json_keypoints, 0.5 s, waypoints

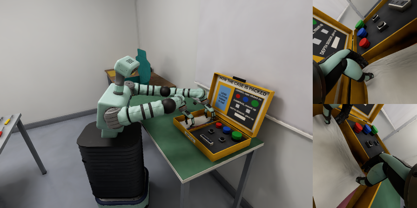R 575 13 852, 0 0 -100, 70 -71 0, 26, tips 13 20 104, 18 59 106, 4 59 105. L 742 87 853, 1 1 -100, -69 72 0, 26, tips 12 -20 105, 18 -59 105, 4 -59 105. Base. Camera 363 -999 1556, -2 89 -46, 100 0 -4
{"right": {"points": [574.9, 13.6, 971.9, 558.3, 29.9, 851.9, 590.7, -3.0, 851.9], "thumb": [12.9, 19.8, 104.2], "index": [17.9, 58.6, 105.5], "middle": [3.6, 58.5, 105.2]}, "left": {"points": [740.5, 85.9, 973.4, 725.7, 103.5, 853.4, 757.5, 70.4, 853.4], "thumb": [12.3, -20.1, 104.6], "index": [17.6, -58.6, 105.2], "middle": [3.7, -58.6, 105.3]}, "base": [0.0, 0.0, 0.000]}

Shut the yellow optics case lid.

{"right": {"points": [563.4, 34.6, 1149.0, 547.5, 51.3, 1028.9, 580.0, 17.8, 1029.1], "thumb": [12.4, 19.4, 104.9], "index": [18.1, 59.0, 105.7], "middle": [3.1, 58.8, 105.1]}, "left": {"points": [720.5, 106.6, 1173.2, 710.1, 124.6, 1052.7, 742.3, 91.4, 1053.9], "thumb": [12.2, -19.8, 104.2], "index": [17.6, -59.0, 105.5], "middle": [3.7, -58.7, 105.3]}}
